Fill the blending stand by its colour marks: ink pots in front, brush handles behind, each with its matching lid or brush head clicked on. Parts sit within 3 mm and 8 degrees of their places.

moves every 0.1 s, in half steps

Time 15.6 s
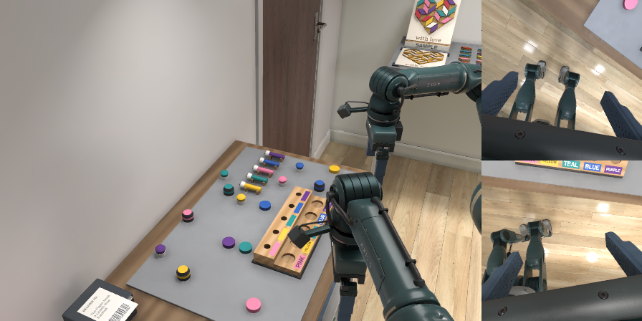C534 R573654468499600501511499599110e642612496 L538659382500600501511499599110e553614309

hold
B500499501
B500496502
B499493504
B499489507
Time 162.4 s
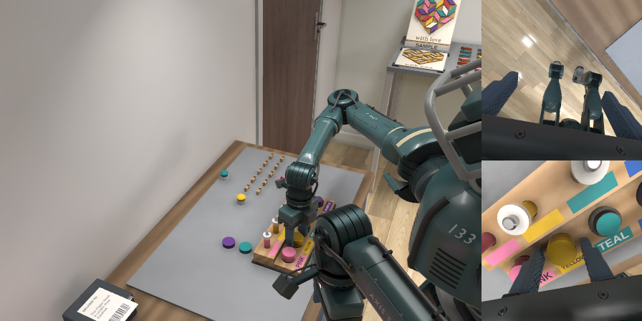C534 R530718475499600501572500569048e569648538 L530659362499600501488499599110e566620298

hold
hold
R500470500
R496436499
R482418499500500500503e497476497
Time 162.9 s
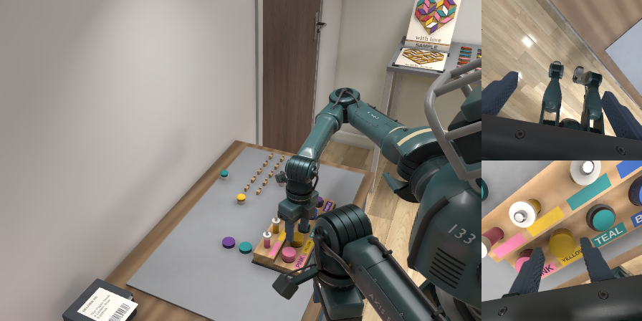C534 R530711475499600501572500569048e570647538 L530659362499600501488499599110e566620298

R462416500e484474494
R432438500e464478483
R409466498e446478470
R401496499e442484466
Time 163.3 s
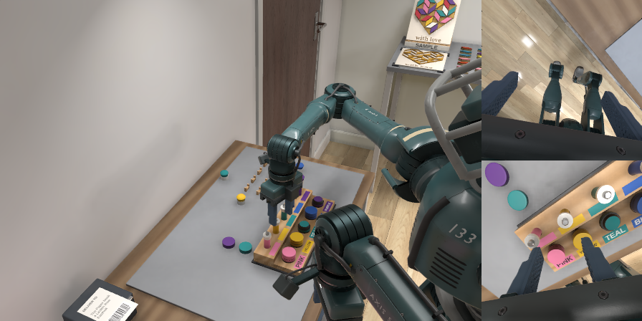C534 R516697475499600501572500569051e562642534 L530659362499600501488499599110e566621298

R401520499e443496464
R415552501e452514470
R434574502e459520471
R459580500
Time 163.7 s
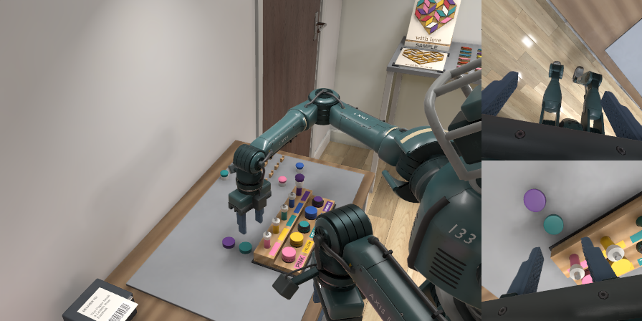C534 R498706475500600501572499569051e551643527 L530659362499600501488499599110e566621298

R482570499
R494542500
hold
hold
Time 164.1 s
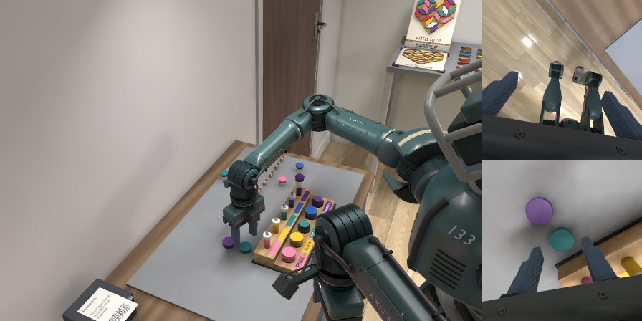C534 R495716475499600501572499569051e549646525 L530658362499600501488499599110e566621298

hold
R500524500
R500546500
R501544499
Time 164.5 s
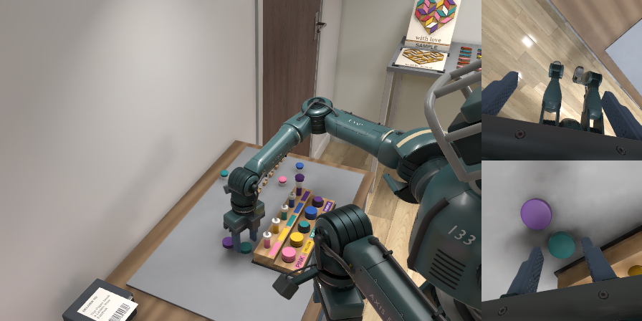C534 R495721475499600501572499569051e548648525 L530659362499600501488499599110e566621298

R500526500
R501512501
hold
hold
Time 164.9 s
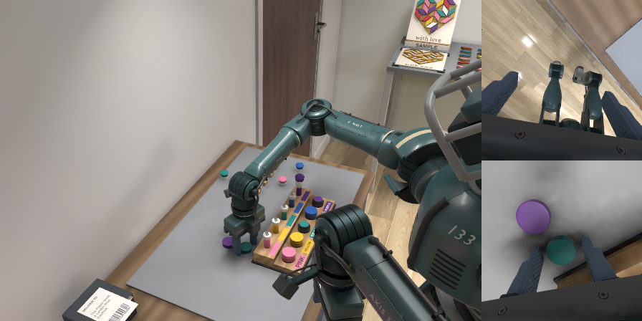C534 R495725475499600501572500569051e548649524 L530659362499600501488499599110e566621298

R500500500500498500460
R500502500500498500460
R500502500500500500460
R500500500500500500462
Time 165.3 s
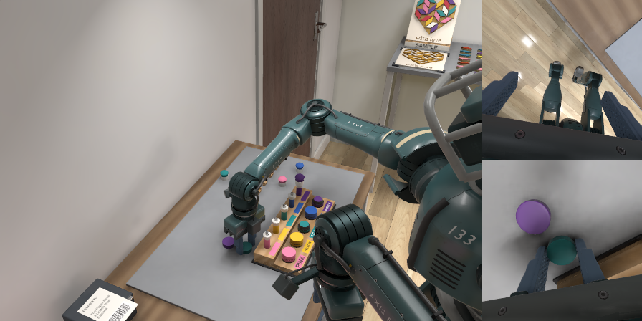C534 R495725475499600501572500570035e548649524 L530659362499600501488499599110e566621298

hold
hold
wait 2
R500470500
R503436500
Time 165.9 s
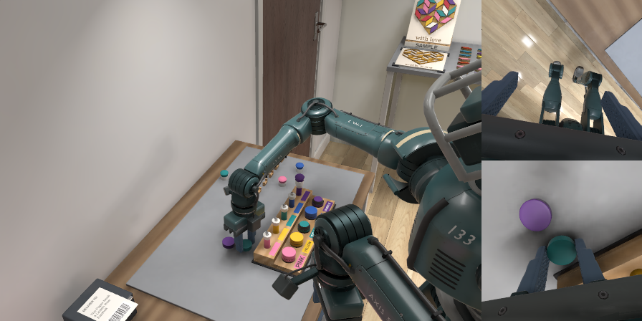C534 R495720475499600501571500570035e549649525 L530659362499600501488499599110e566621298

R513414504
R524406509
R543410515
R563424523e553476534
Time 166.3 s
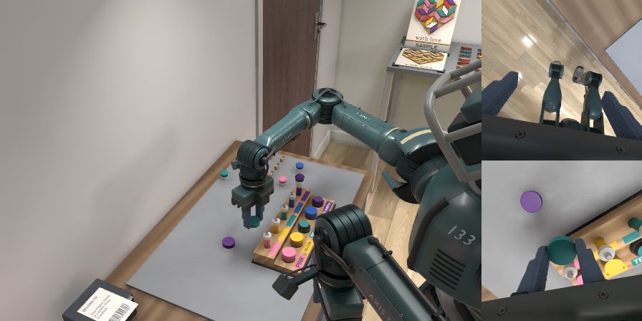C534 R503700477499600501572500570035e555643529 L530659362499600501488499599110e566621298

R581450527
R593474531
R599494534
R599512534
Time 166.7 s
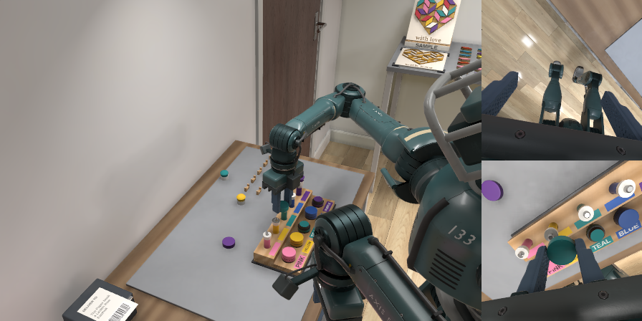C534 R523695484499600501572500570035e572644539 L530659362500600501488499599110e566621298

R589538530
R575560525
R547570516
R523566507
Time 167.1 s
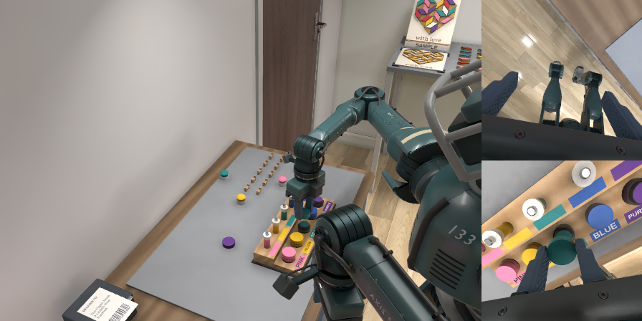C534 R537708489499600501572500570035e588649543 L530659362499600501488499599110e566621298

R507540501
hold
R500500500
hold
R500502500
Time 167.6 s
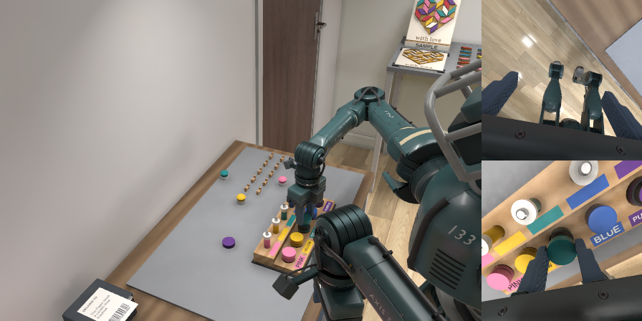C534 R537712489499600501572499570035e589649543 L530659362499600501488499599110e566621298

R500512500
R500520500
R500524500
R500524500
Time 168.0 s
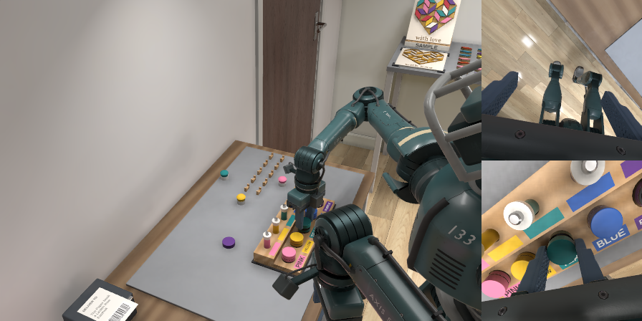C534 R537716489499600502572499570035e589649543 L530659362499600501488499599110e566621298

R500520503
R501518501
R501524501
R503530503
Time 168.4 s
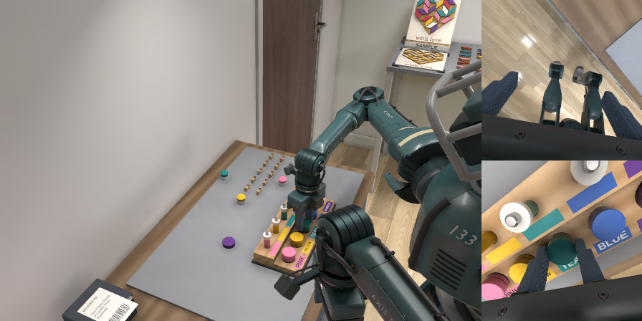C534 R537717489498600502571500570035e588649543 L530659362499600501488499599110e566621298

hold
R503526503
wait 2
R501514501
R500504500
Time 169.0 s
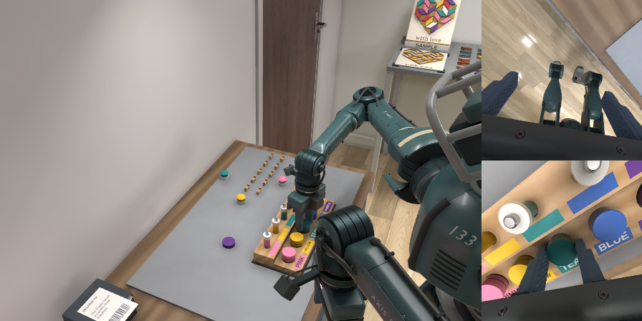C534 R537718489498600502571500570035e588650543 L530659362499600501488499599110e566621298

R500496500
R500490500
R500490500
hold
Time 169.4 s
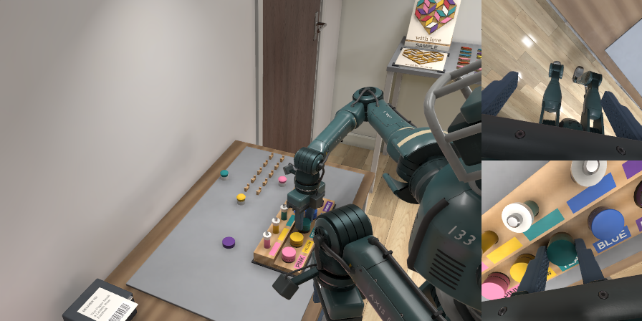C534 R537716489499600502572499570035e588650543 L530658362499600501488499599110e566621298

hold
hold
R500506500
R500510500500500500513
R500508500
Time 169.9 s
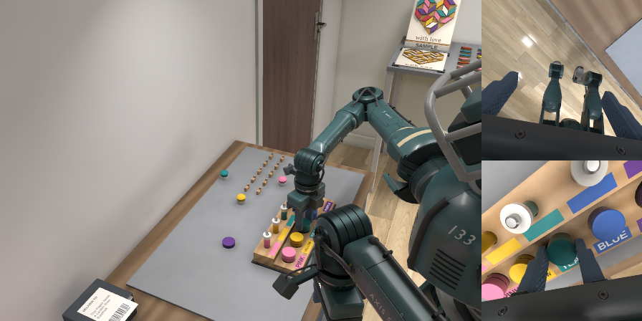C534 R537717489499600501572499570035e588650543 L530658362499600501488499599110e566621298

hold
hold
hold
hold
R499474499
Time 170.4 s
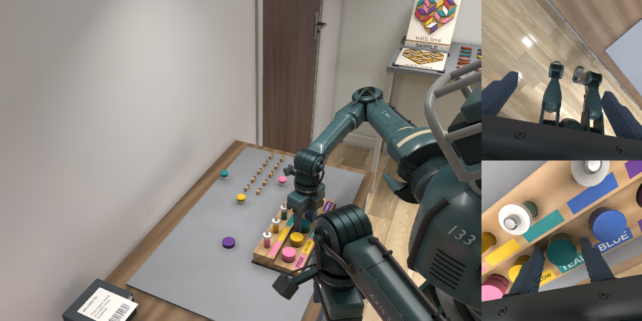C534 R537717489499600502572499570048e588650543 L530659362499600501488499599110e566621298

R497444497500500500503
R489424498
R476418497
R453430492
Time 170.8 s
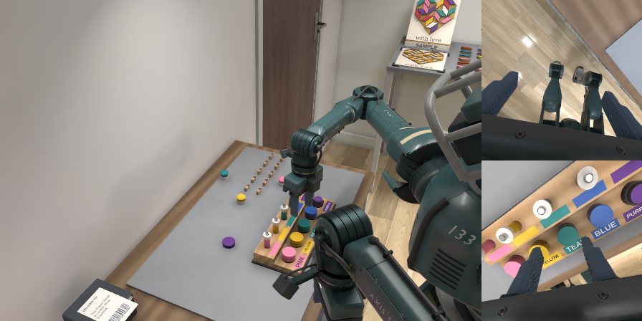C534 R533700489499600501572500570051e587648543 L530659362499600501488499599110e566621298

R430450488e434478483
R416480485e425474478
R410508486e422480472
R410526486e428488469
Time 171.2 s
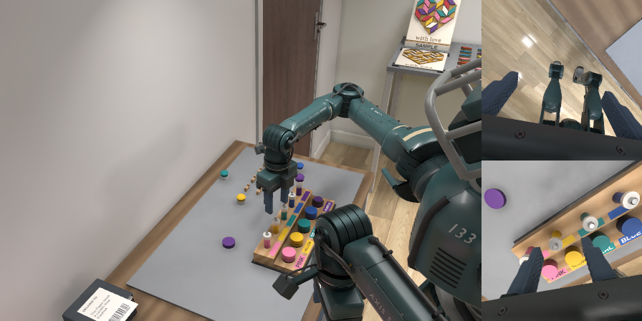C534 R517696486500600501572499570051e571644538 L530659362499600501488499599110e566620298

R410534486
R410536486
R413540486
R414546487
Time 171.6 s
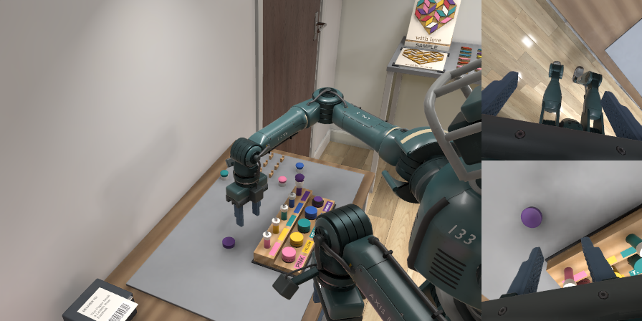C534 R495705482500600501572499570051e555643530 L530659362499600501488499599110e566621298

R422550488
R440552491
R462548495
R482532499
